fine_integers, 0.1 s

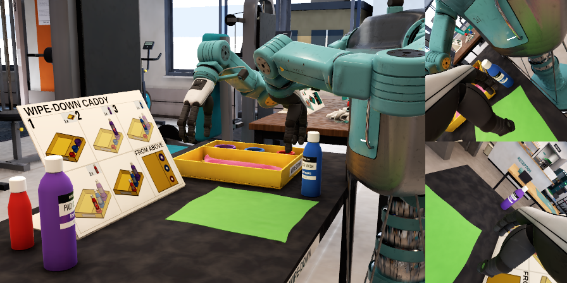R 563 51 175, 1 1 -100, 52 85 1, 68, tips 15 5 124, 21 88 126, 4 88 125. L 349 153 174, -1 -2 -100, 46 89 -2, 68, tips 15 -5 124, 21 -88 126, 4 -89 125. Base. Camera 580 1169 384, -5 -98 -20, -100 5 0
56262,5079,17476,8510,30185,153,6812,1470,508,12447,2134,8829,12557,395,8810,12542,34916,15312,17392,-7447,-30514,305,6812,1459,-541,12419,2103,-8824,12557,435,-8883,12514,0,0,0

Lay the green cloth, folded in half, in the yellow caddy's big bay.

56381,5384,13076,8517,30172,257,6845,1465,527,12492,2139,8833,12555,380,8830,12572,35034,15714,12992,-7442,-30507,236,6833,1466,-552,12421,2158,-8780,12509,430,-8872,12517,6,18,0
